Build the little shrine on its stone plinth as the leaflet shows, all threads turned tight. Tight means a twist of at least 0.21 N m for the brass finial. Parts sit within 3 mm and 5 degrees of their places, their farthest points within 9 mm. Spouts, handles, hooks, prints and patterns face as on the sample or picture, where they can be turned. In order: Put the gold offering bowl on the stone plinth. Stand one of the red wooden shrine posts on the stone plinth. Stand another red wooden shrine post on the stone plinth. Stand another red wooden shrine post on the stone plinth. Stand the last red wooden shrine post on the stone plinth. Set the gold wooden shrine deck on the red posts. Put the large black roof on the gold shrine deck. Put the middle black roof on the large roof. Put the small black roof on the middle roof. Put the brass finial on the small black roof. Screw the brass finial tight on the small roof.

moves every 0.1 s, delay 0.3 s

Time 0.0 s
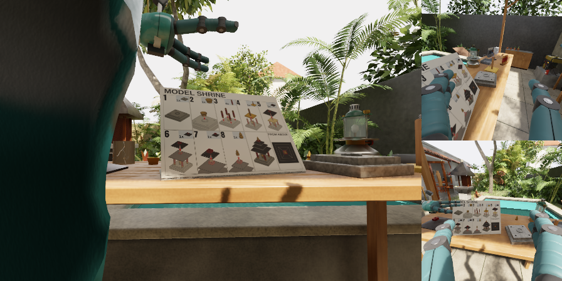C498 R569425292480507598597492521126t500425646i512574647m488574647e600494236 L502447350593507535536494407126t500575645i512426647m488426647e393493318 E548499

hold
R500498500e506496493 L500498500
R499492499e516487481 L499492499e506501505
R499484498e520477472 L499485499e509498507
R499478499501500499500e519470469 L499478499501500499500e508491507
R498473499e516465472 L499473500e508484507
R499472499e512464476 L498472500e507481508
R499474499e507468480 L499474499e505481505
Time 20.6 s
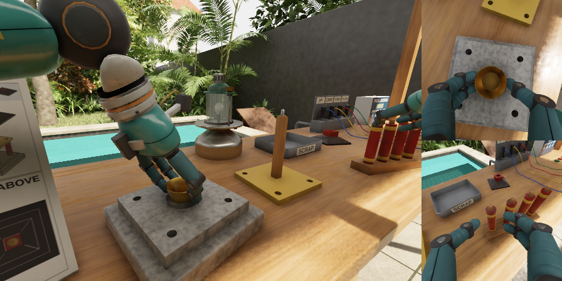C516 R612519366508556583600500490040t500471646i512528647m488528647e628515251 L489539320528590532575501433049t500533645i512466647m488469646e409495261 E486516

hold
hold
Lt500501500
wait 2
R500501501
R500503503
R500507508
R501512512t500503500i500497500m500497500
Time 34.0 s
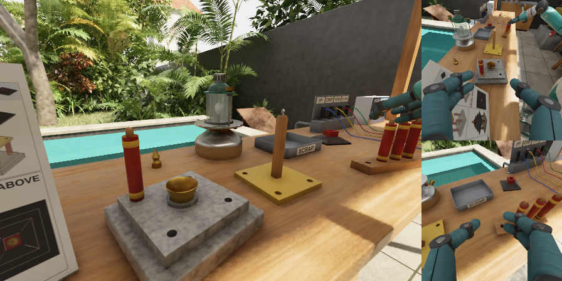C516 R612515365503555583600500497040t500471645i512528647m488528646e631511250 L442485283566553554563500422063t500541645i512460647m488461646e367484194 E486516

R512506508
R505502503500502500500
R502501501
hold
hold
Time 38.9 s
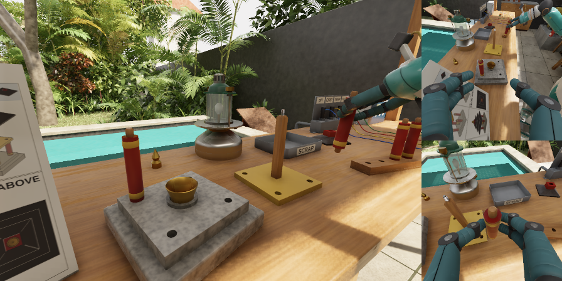C516 R567510349470555578593499536016t500484644i512516646m488518646e628513252 L442485283566553553563500422063t500541645i512460647m488461646e367484194 E486516

R447499487499487500500
R447499488500487500500e478507523
R446500488500487500500
R446501489500487501500
R445502491500487501500
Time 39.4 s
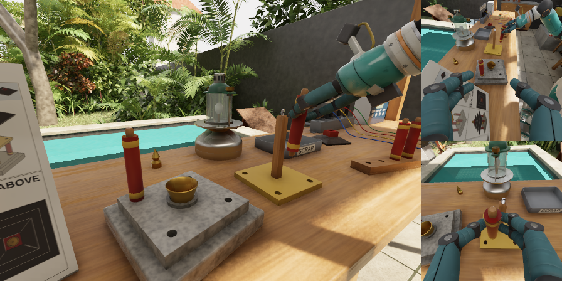C516 R535509340451555568581499559016t500484644i512516646m488518646e620514264 L442485283566553554563500422063t500541645i512460647m488461646e367484193 E486516

R446503494500488500500
R445505497500488500500
R447507500500487500500e464506520
R454510504500488500500
R462512508500490500500t500519492m500482493
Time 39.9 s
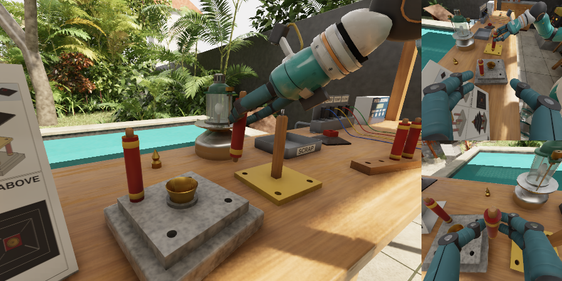C516 R508511337438555556567499574016t500484644i512516646m488518646e603517277 L442485283566553554563500422063t500541645i512460647m488461646e367484193 E486516

R475510509500493501500
R487506507500496501500
R495502504
hold
hold
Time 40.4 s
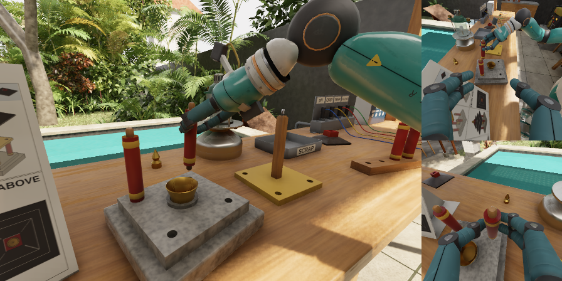C516 R490516340430555546554499584016t500483645i512516646m488517646e591518283 L442485283566553554563500422063t500541645i512460647m488461646e367484193 E486516

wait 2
R500501500500500499500
R500502500
R499504500499500497500
R499507499498500495500
R499509499498500495500
R499510500499500497500
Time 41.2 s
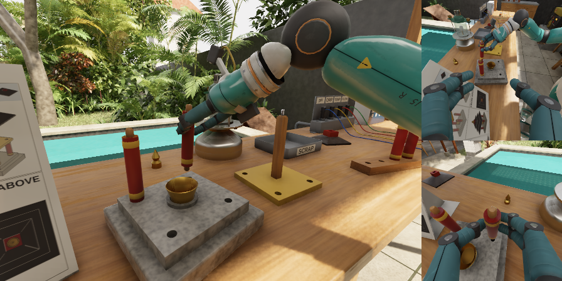C516 R490517340432558545554498584016t500483645i512516646m488517646e590518284 L442485283566553554563500422063t500541645i512460647m488461646e367484193 E486516

R499511500
R500511500
R501511500
R500513500499500499500
R500514500
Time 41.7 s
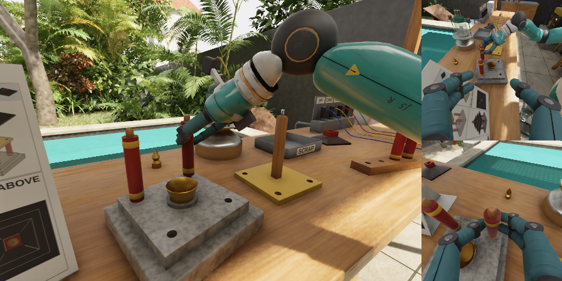C516 R490522340434560545554497584016t500483645i512516646m488517646e590518284 L442485283566553554563500422063t500541645i512460647m488461646e367484194 E486516

R500513500
hold
R501508500
R501505500
R500503500
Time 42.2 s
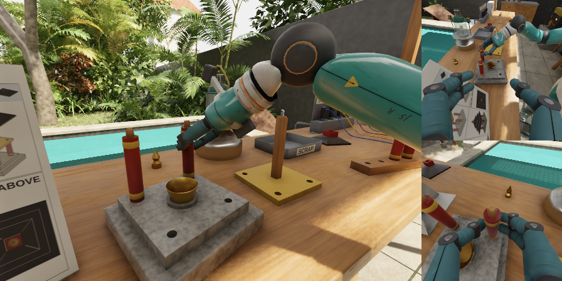C516 R489524340434560545554497584016t500483645i512516646m488517646e590519283 L442485283566553553563500422063t500541645i512460647m488461646e367484194 E486516

R500502499
R500501499
hold
hold
Rt500510496i500492497m500491497
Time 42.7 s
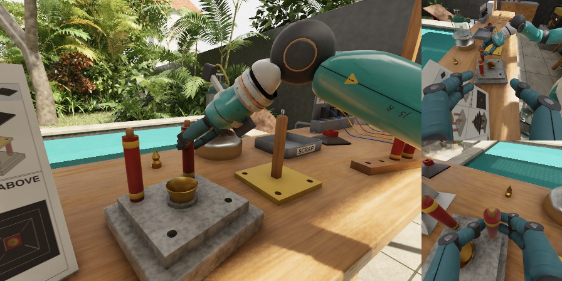C516 R490524340434561544554497584016t500483645i512516646m488517646e590518284 L442485283566553553563500422063t500541645i512460647m488461646e367484194 E486516

Rt500501500i500499500m500499500
Rt500499500i500501500m500501500
Rt500497500i500503500m500502500
Rt500497500i500503500m500503500
Rt500493500i500507500m500506500
Rm500506500
Rm500503500
hold
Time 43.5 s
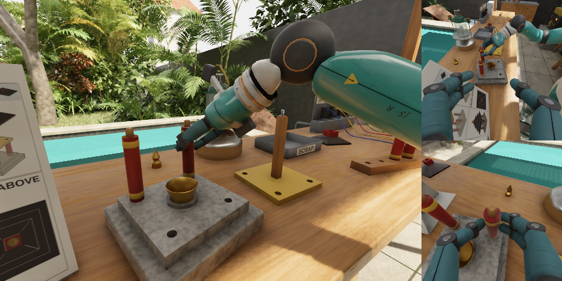C516 R490524340434561544554497584026t500478645i512521646m488522646e590519284 L442485283566553554563500422063t500541645i512460647m488461646e367484193 E486516

Rt500499500
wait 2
R501499500
R502497499
R506491497
R510486495t500497500i500503500m500503500
R518481494500502500500
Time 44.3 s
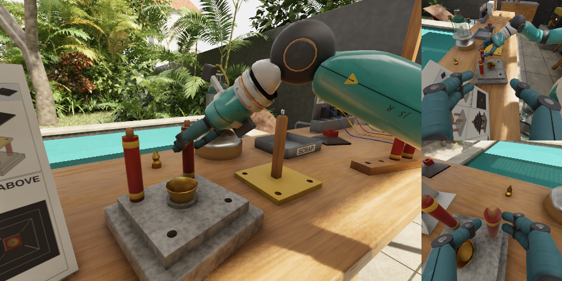C516 R490524340434561544554497584034t500474645i512525646m488525646e590518284 L442485283566553554563500422063t500541645i512460647m488461646e367484193 E486516

R525480494500504500500e517495496
R536481498501508500500
R545486502501511500500
R551489507501512501500
R553494509500513501500
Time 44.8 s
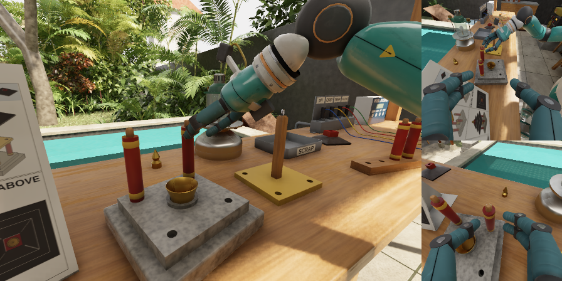C516 R499515337436561547557497582040t500471645i512528646m488528646e598515282 L442485283566553554563500422063t500541645i512460647m488461646e367484193 E486516

R554496510500513500500e530496477
R554497511501513500500e528497476
R553499512501513500500e527496476
R553500512501514501500e524496476
R553498513501514501500e522496476
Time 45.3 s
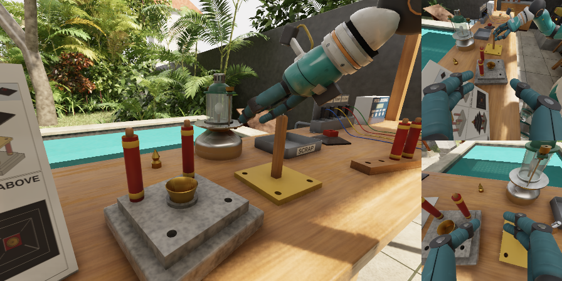C516 R530510342449559563577497564040t500471645i512528646m488528646e616512271 L442485283566553554563500422063t500541645i512460647m488461646e367484193 E486516

R553500513501513500500e519496477
R554502514501513500500e516497479
R553501514501513500500e514498480
R553502514501514500500
R553501514501514500500
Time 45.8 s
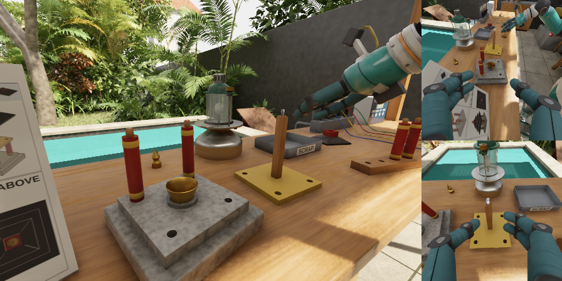C516 R557510349464557573589497546040t500471645i512528646m488528646e627510258 L442485283566553554563500422063t500541645i512460647m488461646e367484193 E486516

R553503515501514501500
R552503515501513501500
R553504516501513500500e503501492
R553504516501514500500e501502496
R552505516501514501500e500502498
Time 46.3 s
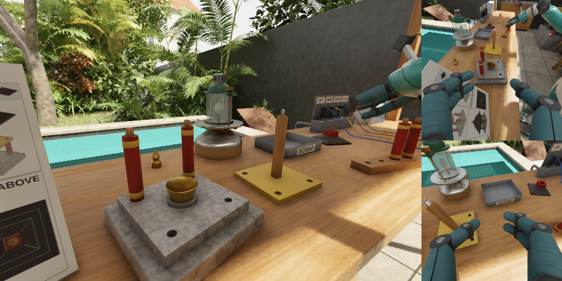C516 R589511357484556581598498520040t500471645i512528646m488528646e632508250 L442485283566553554563500422063t500541645i512460647m488461646e367484193 E486516

R552506517501514500500e499501501
R551506518501513500500e498500504
R549509518501513500500e497500507
R544512518501513500500e495502510
R537512518501511500500e493502512
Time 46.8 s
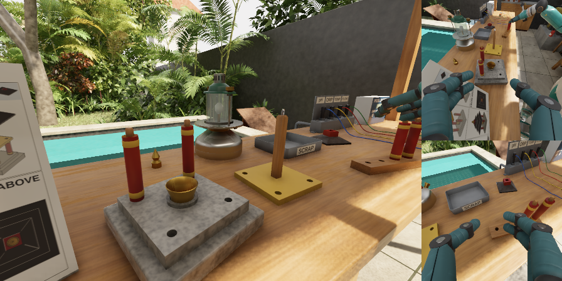C516 R615513366502555584600499498040t500471645i512528646m488528646e632509250 L442485283566553554563500422063t500541645i512460647m488461646e367484193 E486516

R524509514501507500500e493502510
R513505508500504500500
R505504503500502500500
hold
R500500500
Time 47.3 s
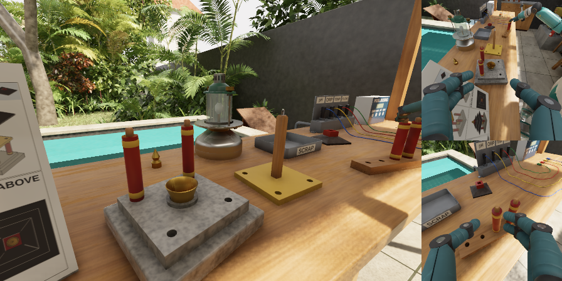C516 R635519374517554582598500480040t500471645i512528646m488528646e629509254 L442485283566553554563500422063t500541645i512460647m488461646e367484193 E486516

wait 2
R500501501
R501503502t500503500i500497500m500497500
R503509505t500504500
R504514508t500502500
R504518512t500505499i500496499m500496499
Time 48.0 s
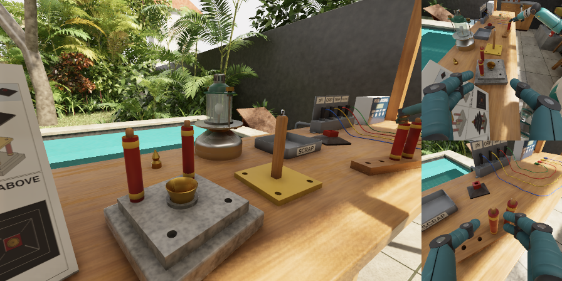C516 R635519375518554583598500479040t500471645i512528646m488528646e629510255 L442485283566553554563500422063t500541645i512460647m488461646e367484193 E486516

R504518514t500499500i500500501m500501500
R503516512t500499500i500500501m500500501
R502511509t500498501m500501501
R501507505
hold
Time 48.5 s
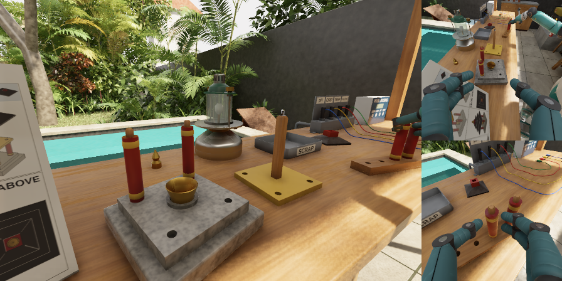C516 R638528381518554583598500479034t500474645i512525647m488525646e625511259 L442485283566553554563500422063t500541645i512460647m488461646e367484193 E486516

R501501500i500500499
Rt500504500i500494500m500496500
Rt500512500i500487500m500488500
Rt500512500i500488500m500488500
Rt500504499i500497499m500497499
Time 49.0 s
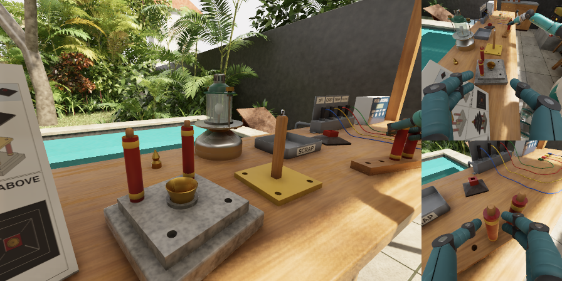C516 R638530382518554583598500479033t500474646i512524647m488524647e624512260 L442485283566553554563500422063t500541645i512460647m488461646e367484193 E486516

Rt500509496i500493497m500493497
Rt500518492i500487494m500487495
Rt500521490i500484493m500484494
Rm500484493
Rt500521490i500483493m500482493
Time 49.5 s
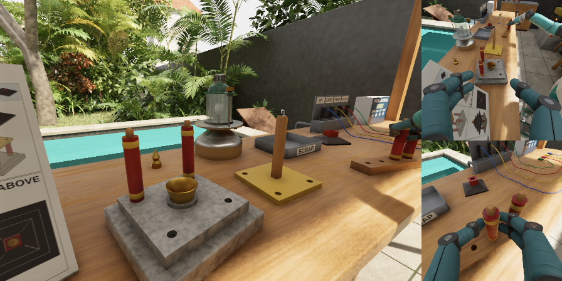C516 R638530382518554582598500479018t500482645i512516647m488518647e625512260 L442485283566553554563500422063t500541645i512460647m488461646e367484193 E486516

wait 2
R499499500
R499497500
R500492500
R499486499
R492480496500498500500
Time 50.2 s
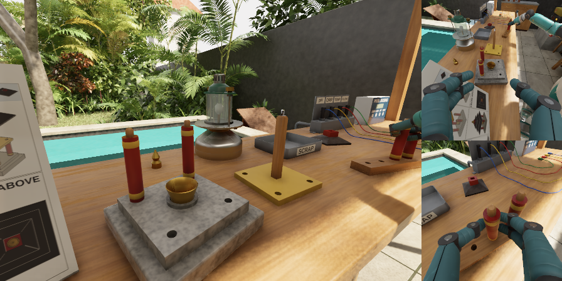C516 R638529382518554582598500479016t500483645i512515646m488517646e625512260 L442485283566553554563500422063t500541645i512460647m488461646e367484193 E486516

R485476492500494500500e507494495
R474477485500490500500
R464481479500487500500
R457485476500486500500
R454489475500485501500e509501483
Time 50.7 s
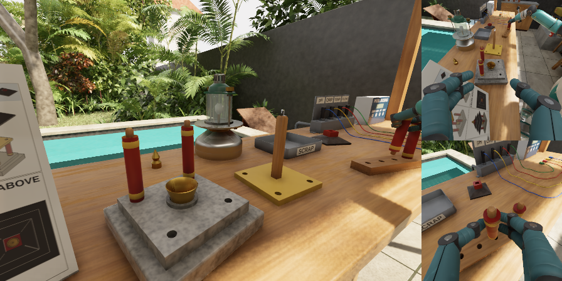C516 R633520380513554583599500485016t500483645i512515646m488517646e628509257 L442485283566553553563500422063t500541645i512460647m488461646e367484193 E486516

R452492474500484500500e507502485
R453493474500484500500e506501487
R452492474500484500500e505500489
R452495474499485500500e503500491
R452496474499485501500e502500493
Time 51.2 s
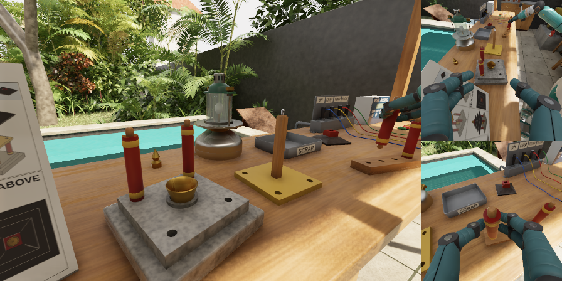C516 R609513366491553584599499511016t500483645i512515646m488517646e633508248 L442485283566553553563500422063t500541645i512460647m488461646e367484194 E486516

R452496474500484501500e501500496
R452499474500484500500e501501498
R452496474500484500500e500501501
R453495474500484500500
R452497474500484500500
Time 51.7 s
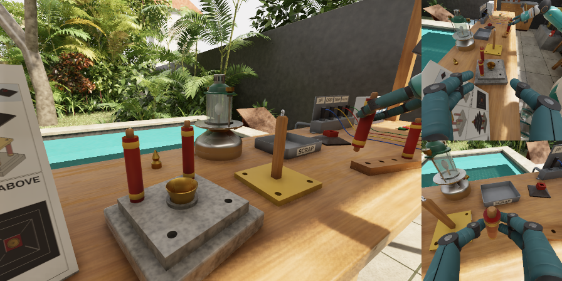C516 R582511352468554578592499539016t500483645i512515646m488517646e634509245 L442485283566553553563500422063t500541645i512460647m488461646e367484194 E486516

R452498475500485500500
R452498475499485500500
R452498474499484501500
R452499474500484501500e490505515
R452500474500484500500e487507518
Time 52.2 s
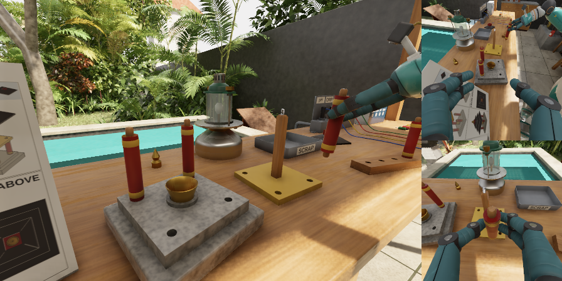C516 R556509338447554566578499563016t500483645i512515646m488517646e632508249 L442485283566553554563500422063t500541645i512460647m488461646e367484194 E486516

R452500475500484500500
R452500475500485500500
R452501475500485500500
R452502475500484500500
R452503475500484500500
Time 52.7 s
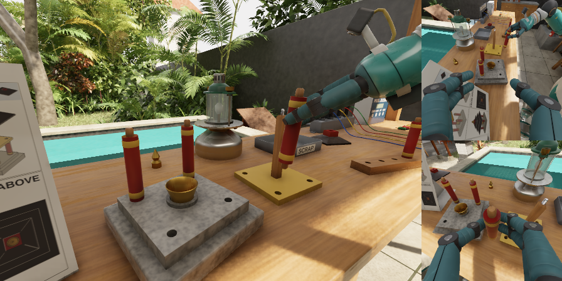C516 R529509324431554548556499583016t500483645i512515646m488517646e625511260 L442485283566553554563500422063t500541645i512460647m488461646e367484194 E486516

R452505474500485501500
R454507476499485501500
R458509478499486500500e468513518
R464511481500488500500
R476510487500492500500
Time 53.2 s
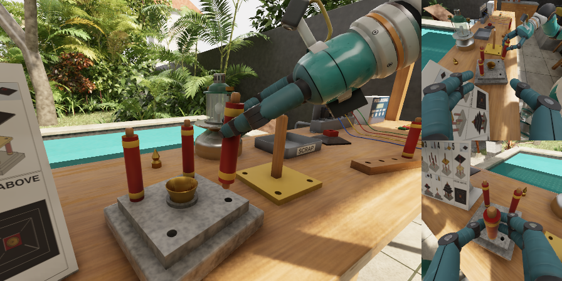C516 R503511309420554527531499595016t500483645i512515646m488517646e611515273 L442485283566553554563500422063t500541645i512460647m488461646e367484194 E486516

R487506493500495500500
R495503497
R498501499500499500500
R500500500
hold
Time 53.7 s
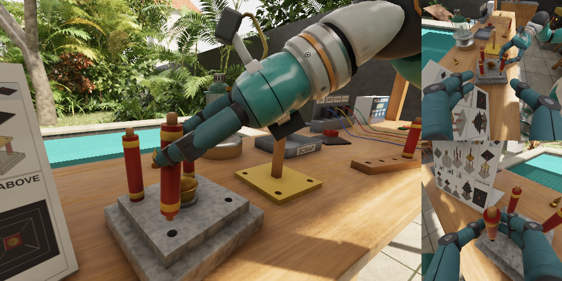C516 R489515302417554513515499599016t500483645i512515646m488517646e602519277 L442485283566553554563500422063t500541645i512460647m488461646e367484194 E486516

hold
R500501500
R500502500500500499500
R500505501500500497500
R499507501500500496500
R499509500500500496500
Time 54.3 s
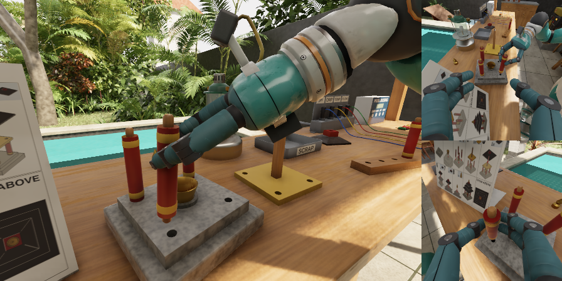C516 R489516302417555513514499599016t500483645i512515646m488517646e601519277 L442485283566553554563500422063t500541645i512460647m488461646e367484194 E486516

R499510500501500496500
R500511500
R500510500
R500510500
R500512500
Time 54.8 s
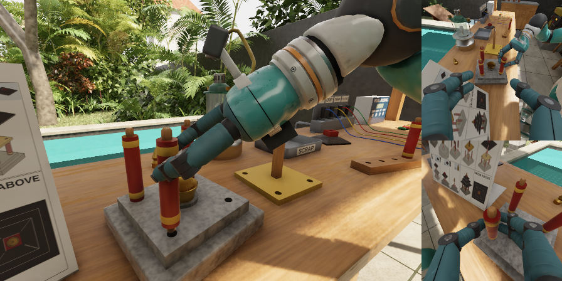C516 R489520302421560513514497599016t500483645i512515646m488517646e600519278 L442485283566553554563500422063t500541645i512460647m488461646e367484193 E486516

R501513500
R501512500
hold
R501508501
R501505501
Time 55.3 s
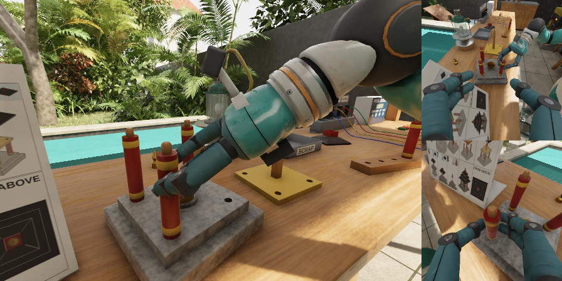C516 R488524302420559514514496599016t500483644i512515646m488517646e601521276 L442485283566553554563500422063t500541645i512460647m488461646e367484194 E486516

R501503501
R501502500
R501501500
hold
hold
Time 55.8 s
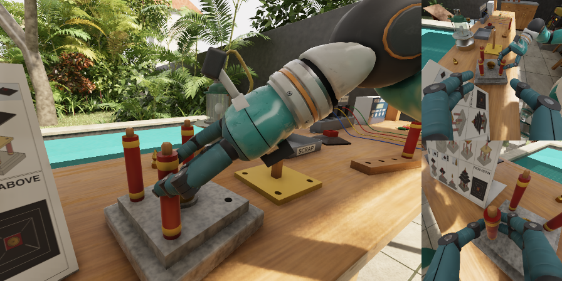C516 R489524302421559513514497599016t500483644i512515646m488517646e601520277 L442485283566553553563500422063t500541645i512460647m488461646e367484194 E486516

Rt500510496i500492497m500490497
Rt500500499i500499500m500499500
Rt500499500i500501500m500501500
Rt500498500i500503500m500503500
Rt500497500i500504500m500504500
Rt500494500i500508500m500507500
Rt500494501m500505500
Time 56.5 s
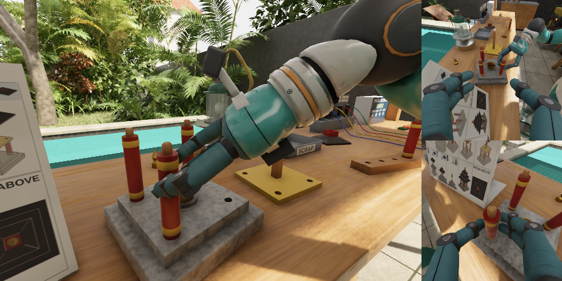C516 R489524302421560513514497599021t500481645i512517647m488519647e601520277 L442485283566553554563500422063t500541645i512460647m488461646e367484194 E486516

hold
hold
hold
hold
hold
R500499500
